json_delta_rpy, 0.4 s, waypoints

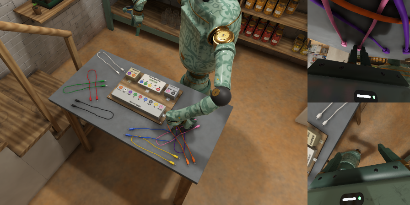R 386 -313 197, 21 -1 -98, -1 -100 1, 110. L 241 413 18, -73 -10 -67, 13 -99 0, 11. Base. Camera 705 1004 1195, -19 -55 -81, -94 33 0

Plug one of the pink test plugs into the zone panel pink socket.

{"right": {"position": {"x": 0.1, "y": 0.3, "z": 1.0}}, "left": {"position": {"x": 10.5, "y": -13.2, "z": 101.8}, "rotation": {"roll": 0.5, "pitch": -3.5, "yaw": -23.2}, "grip": 0.00}, "base": {"forward": 0.2, "left": 0.1, "turn_left": 0.0}}
